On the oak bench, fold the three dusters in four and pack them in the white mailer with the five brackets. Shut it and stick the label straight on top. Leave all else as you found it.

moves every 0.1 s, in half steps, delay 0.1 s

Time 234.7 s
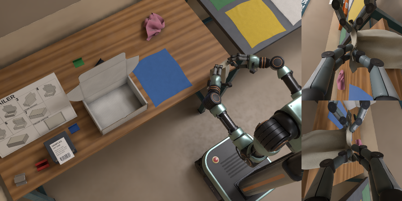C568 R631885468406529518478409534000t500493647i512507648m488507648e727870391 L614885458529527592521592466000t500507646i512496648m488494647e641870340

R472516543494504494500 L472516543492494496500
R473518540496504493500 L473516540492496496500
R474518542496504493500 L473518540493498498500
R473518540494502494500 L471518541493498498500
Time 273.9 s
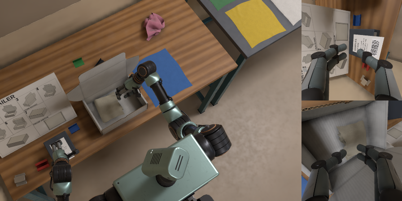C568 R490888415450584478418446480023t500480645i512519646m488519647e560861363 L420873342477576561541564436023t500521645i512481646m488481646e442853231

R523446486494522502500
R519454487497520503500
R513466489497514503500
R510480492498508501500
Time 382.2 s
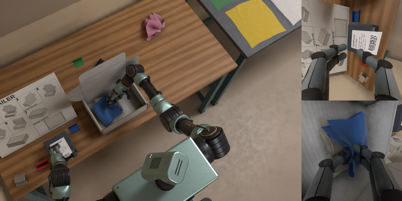C568 R473906413448574457436433462000t500491647i512508648m488508648e547851372 L418874338476576560543564436023t500520645i512481646m488481646e444854228

hold
hold
R501498497501498502500
R501496497504496505500
R501494497507492508500
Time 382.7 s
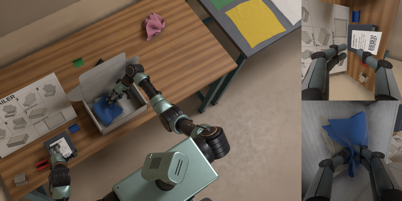C568 R473906413448574457437433461000t500491647i512508648m488508648e547851372 L418874338476576560543564436023t500520645i512481646m488481646e444854228

R504494499508488510500
R503494497510484511500
R505492496513480515500
R503492495514480517500
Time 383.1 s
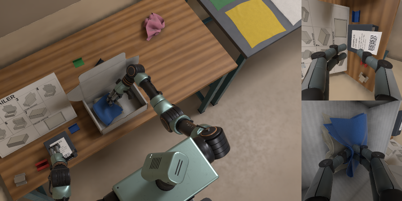C568 R473905412447573457444432452000t500491647i512508648m488508648e548851371 L418874338476576560543564436023t500520645i512481646m488481646e444854228

R505492496511480515500
R503492497513480515500
R503490497513480515500
R503492495514480517500
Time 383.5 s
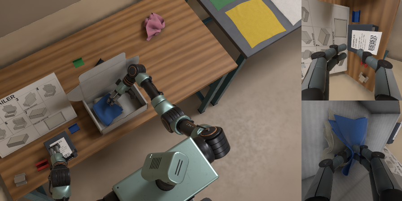C568 R474904412445571456460432439000t500491647i512508648m488508648e549852371 L418874338476576560543564436023t500520645i512481646m488481646e444854228

R505492496511480515500
R505492496511482513500
R503492497510486511500
R501494497508490510500
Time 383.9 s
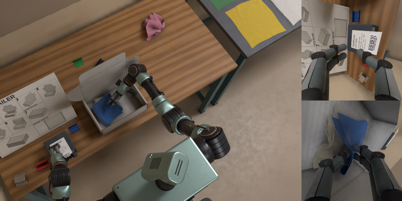C568 R474902411444570455477434428000t500491647i512508648m488508648e550852371 L418874338476576560543564436023t500520645i512481646m488481646e444854228

R502496499504492507500
hold
hold
hold
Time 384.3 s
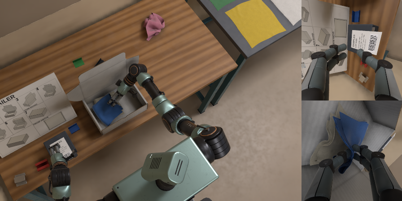C568 R474902411443568454484436425000t500491647i512508648m488508648e550852371 L418874338476576560543564436023t500520645i512481646m488481646e444854228

R503498497
R503502497502500499500
R505506496
R505508496
R506510498499502498500
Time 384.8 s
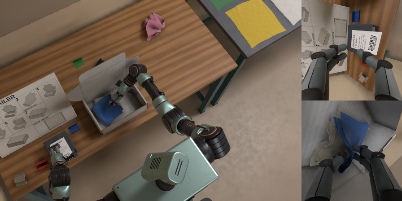C568 R474903411444569455484437424000t500491647i512508648m488508648e550853370 L418874338476576560543564436023t500520645i512481646m488481646e444854228

R504512499499506496500
R502510499497510490500
R501508497496512487500
R502504499495512485500
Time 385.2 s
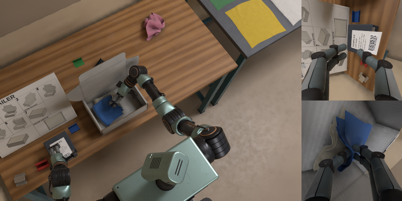C568 R475905411445571456477436426000t500491647i512508648m488508648e550853370 L418874338476576560543564436023t500520645i512481646m488481646e444854228

R500504500496512487500
R501500502497508490500
R500500500498506494500
hold
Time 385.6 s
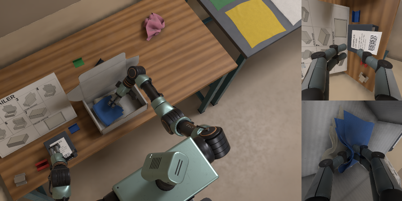C568 R475906411448574458466437430000t500491647i512508648m488508648e549853370 L418874338476576560543564436023t500520645i512481646m488481646e444854228

hold
hold
R503496497497502499500t500512494i500491496m500491496
R503496495497502497500t500503497i500499498m500499498
R503496495496504495500t500493498i500508499m500508499
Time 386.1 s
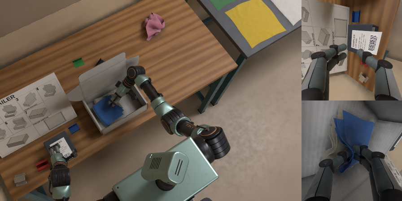C568 R475906411448574458465436431000t500491647i512508648m488508648e549853369 L418874338476576560543564436023t500520645i512481646m488481646e444854228

R501494496498504494500t500489498i500511499m500511499
R503494495499504496500t500489499i500511500m500511500
R503496495499504496500t500494500i500506500m500506500
R503498495496504495500m500502500
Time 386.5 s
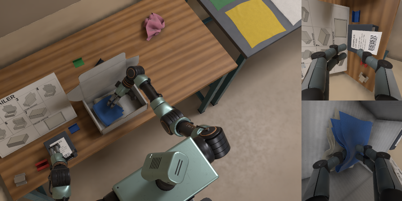C568 R475906410449575458461437433019t500482645i512517646m488517646e549853369 L418874338476576560543564436023t500520645i512481646m488481646e444854228

R503496495497504497500
R506496498499504496500
R511496501498506494500
R517494507498510488500
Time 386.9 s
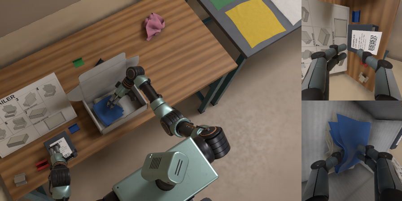C568 R475906409450576458457437436023t500480645i512519646m488519647e549854368 L418874338476576560543564436023t500520645i512481646m488481646e444854228

R527494510497514484500
R530490513496518482500
R529486512496522480500
R524476509494526483500
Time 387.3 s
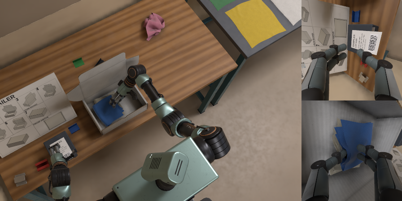C568 R480904412455581462442441443023t500480645i512519646m488519647e551855368 L418874338476576560543564436023t500520645i512481646m488481646e444854228

R521468506494528487500
R518462505492530490500
R518456503492530490500
R520452502494530494500
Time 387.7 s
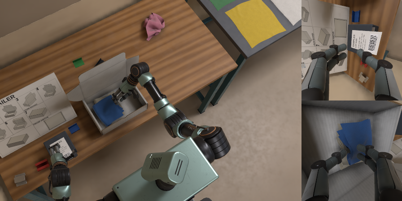C568 R484899413456583467428445458023t500480645i512519646m488519647e553857366 L418874338476576560543564436023t500520645i512481646m488481646e444854228

R521450499495530497500
R523446494496532501500
R526442489497532503500
R527444487497528503500
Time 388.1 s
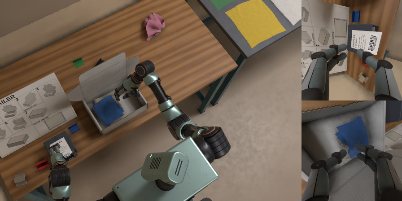C568 R488889414451583474419446477023t500480645i512519646m488519647e558860364 L418874338476576560543564436023t500520645i512481646m488481646e444854228

R523450486495524504500
R516460491496518501500
R509476495498510501500
R505488496
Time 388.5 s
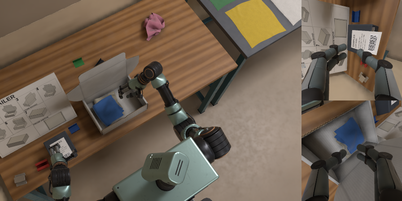C568 R492878411446582482417444493023t500480645i512519646m488519647e564862362 L418874338476576560543564436023t500520645i512481646m488481646e444854228

hold
hold
hold
hold
R498500501
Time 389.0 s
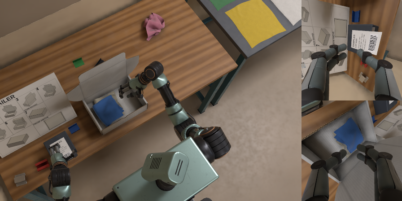C568 R493877411445582482417444495023t500480645i512519646m488519647e565862361 L418874338476576560543564436023t500520645i512481646m488481646e444854228

R492502501
R481508500500498500500
R474512498500494500500
R468516498501492497500
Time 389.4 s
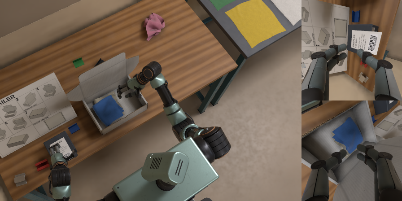C568 R490878411446582481417444494023t500480645i512519646m488519647e563862361 L418874338476576560543564436023t500520645i512481646m488481646e444854228

R464518499501492497500
R466520500502494499500
R470522499500494500500
R474524498499494498500
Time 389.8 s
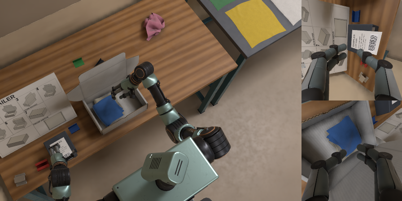C568 R482883412448583479417445489023t500480645i512519646m488519647e555860361 L418874338476576560543564436023t500520645i512481646m488481646e444854228

R475524500501492497500
R479524501502492499500
R483526499502492499500
R489528499502494499500
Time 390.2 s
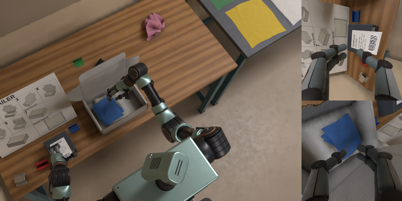C568 R477889411450583476417446484023t500480645i512519646m488519647e550858361 L418874338476576560543564436023t500520645i512481646m488481646e444854228

R494528500502494499500
R497528499
R500528500500498500500
R502532499
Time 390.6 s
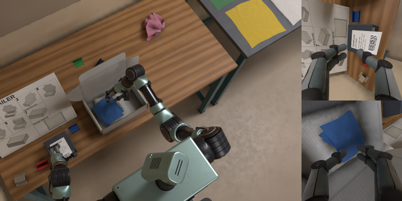C568 R475895412452584475418447481023t500480645i512519646m488519647e548857361 L418874338476576560543564436023t500520645i512481646m488481646e444854228

R502534499
R504536499
R504536499
R502534499
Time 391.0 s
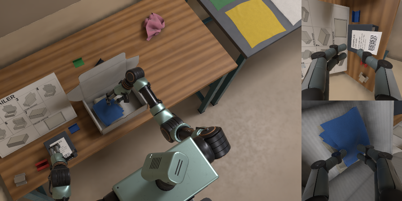C568 R475902412452584474418447481023t500480645i512519646m488519647e549858361 L418874338476576560543564436023t500520645i512481646m488481646e444854228

R502528499
R502518499
R503512497
hold
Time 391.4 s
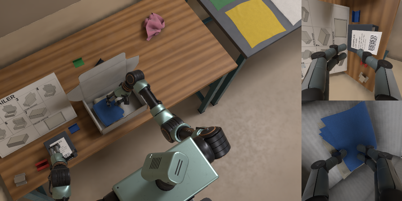C568 R475908412452584474418447481023t500480645i512519646m488519647e549858361 L418874338476576560543564436023t500520645i512481646m488481646e444854228

R502500499
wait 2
Rt500499501
hold
R502490499
R502478499
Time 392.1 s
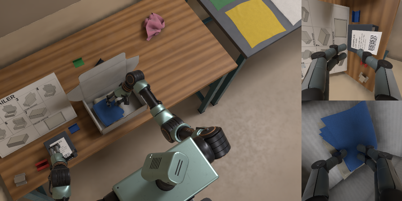C568 R475908412452584475418447481022t500480645i512519646m488519647e549858361 L418874338476576560543564436023t500520645i512481646m488481646e444854228

R506460498
R510442499
R517436501498510501500
R525434500497522503500
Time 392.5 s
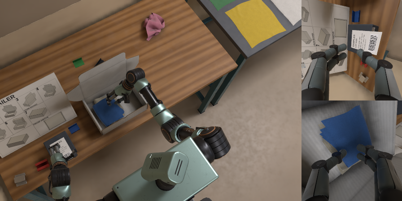C568 R476901412452584475418447481023t500480646i512519646m488519647e550858361 L418874338476576560543564436023t500520645i512481646m488481646e444854228

R538438500496528506500
R547442501494530506500
R549448501494530506500
R547450503494530506500
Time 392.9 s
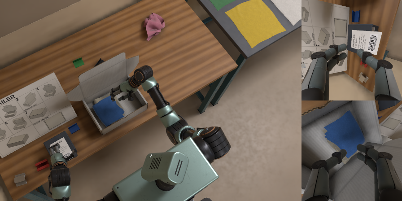C568 R483888412445582482417444498023t500480646i512519646m488519647e557862359 L418874338476576560543564436023t500520645i512481646m488481646e444854228

R544456507494530506500
R539462508494530508500
R533466506496530508500
R532466506497530509500
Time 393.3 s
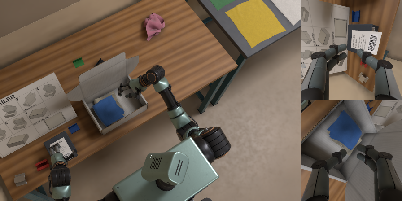C568 R492879414439579492422441518023t500480646i512519646m488519647e569864358 L418874338476576560543564436023t500520645i512481646m488481646e444854228

R530466507495530510500
R530470507495530510500
R528474508495530510500
R525476506495530510500
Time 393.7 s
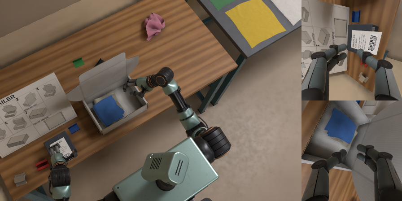C568 R498872416433574504432437537023t500480646i512519646m488519647e580865357 L418874338476576560543564436023t500520645i512481646m488481646e444854228

R521478506497528509500
R516484505499524509500
R512490504498516507500
R509494501499510503500
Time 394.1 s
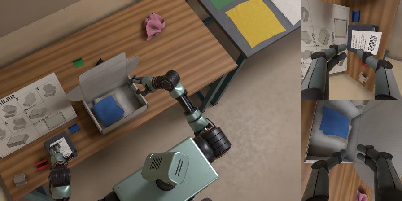C568 R502868417430570516445434551023t500480646i512519646m488519647e589864356 L418874338476576560543564436023t500520645i512481646m488481646e444854228

R504496501
R502498499500502500500
hold
hold
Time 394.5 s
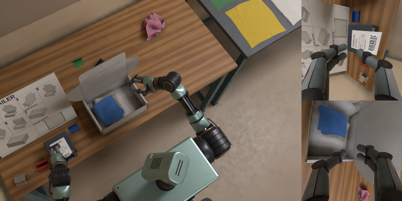C568 R503867418430569519448433554023t500480646i512519646m488519647e591864355 L418874338476576560543564436023t500520645i512481646m488481646e444854228

hold
B500496500
B500488500
B500479500
B500471500
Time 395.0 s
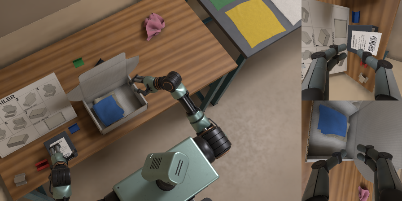C568 R504867419431569519448433554023t500480646i512519646m488519647e593864356 L419874339476576561543564437023t500520645i512481646m488481646e446854229

B500463501
B500456501
B500450501
B501443500
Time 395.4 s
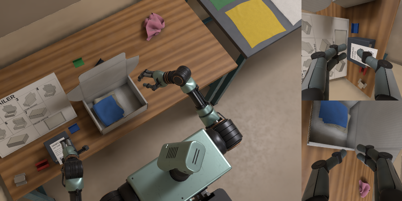C568 R519867428430569519448433554023t500480646i512519646m488519647e609864367 L434874348476576560543564437023t500520645i512481646m488481646e463855240

B501437501
B500433501
B500430501
B500427500
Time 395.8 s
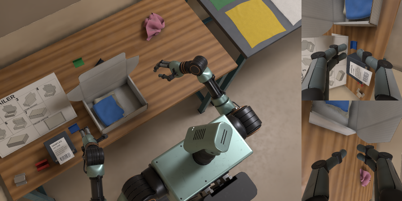C568 R537867441430569519448433553023t500480646i512519646m488519647e625864379 L453874361476576560543564437023t500520645i512481646m488481646e479855251

B500428501
B500427501
B501426501
B501428500
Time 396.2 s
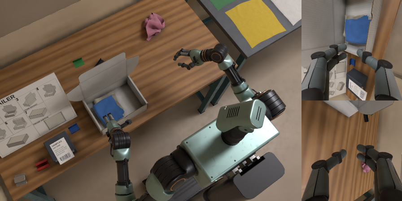C568 R562867458430569518448433553023t500480646i512519646m488519647e651864396 L478874377475576560543564437023t500520645i512481646m488481646e505854268

B500431501
B500436501
B500442501
B500447500
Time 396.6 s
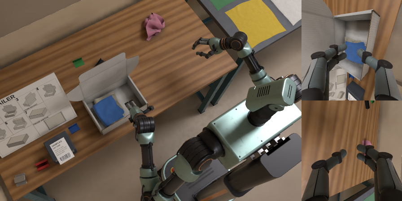C568 R587867475430569518448433553023t500480646i512519646m488519647e675864412 L503873394475576560543564437023t500520645i512481646m488481646e529854284

B500452500
B500460500
B500468501
B500475501
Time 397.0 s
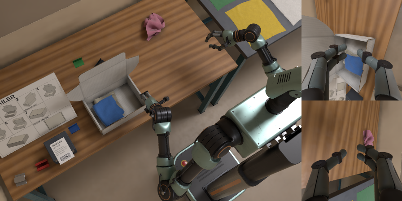C568 R603867486430569518448433553023t500480646i512519646m488519647e691864423 L520873405475576560543564437023t500520645i512481646m488481646e546854295

B501484500
B500493500
hold
hold
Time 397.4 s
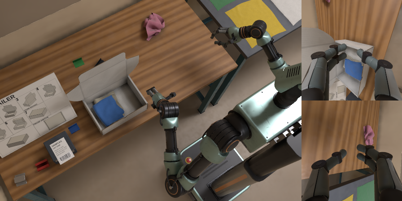C568 R610867490430569518448433553023t500480646i512519646m488519647e698864428 L526873409475576560543564437023t500520645i512481646m488481646e552854299

hold
hold
hold
B501502500
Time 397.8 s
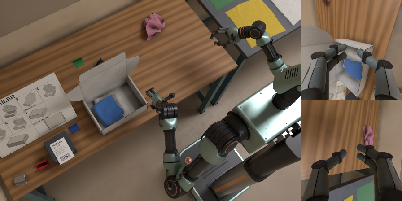C568 R609867489430569518448433553023t500480646i512519646m488519647e697864428 L525874408475576560544564437023t500520645i512481646m488481646e552854299

B505510500
B511524499
B518537499
B523548499
